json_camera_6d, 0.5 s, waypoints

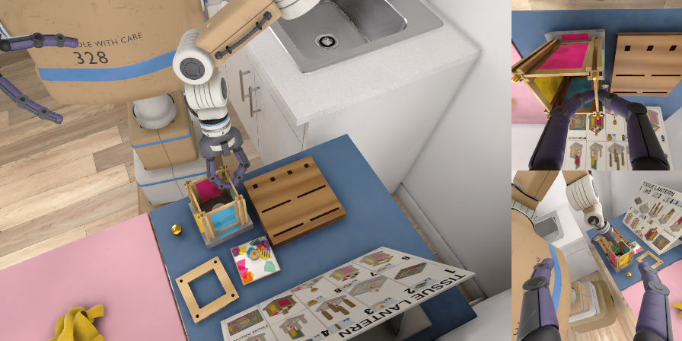R -334 -158 630, 84 18 51, -3 95 -30, 126, tips 0 -74 146, 0 74 147. L -55 28 835, 15 76 63, 91 -37 22, 0, tips 0 8 145, 0 -8 146. Base. Camera 872, -4 -52 -85
{"right": {"position": [-0.334, -0.158, 0.630], "rotation": [0.540, -0.239, -0.807, -0.028, 0.953, -0.301], "gripper": 0.126, "thumb": [0.000, -0.074, 0.146], "index": [0.000, 0.074, 0.147]}, "left": {"position": [-0.055, 0.028, 0.835], "rotation": [-0.395, -0.541, 0.742, 0.905, -0.366, 0.216], "gripper": 0.000, "thumb": [0.000, 0.008, 0.145], "index": [0.000, -0.008, 0.146]}, "base": [0.000, 0.000, 0.000]}

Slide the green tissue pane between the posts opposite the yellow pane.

{"right": {"position": [-0.333, -0.158, 0.630], "rotation": [0.540, -0.240, -0.807, -0.028, 0.953, -0.302], "gripper": 0.126, "thumb": [0.000, -0.074, 0.146], "index": [0.000, 0.074, 0.147]}, "left": {"position": [-0.055, 0.028, 0.835], "rotation": [-0.396, -0.543, 0.741, 0.905, -0.366, 0.215], "gripper": 0.017, "thumb": [0.000, 0.018, 0.145], "index": [0.000, -0.017, 0.146]}, "base": [0.000, 0.000, 0.000]}
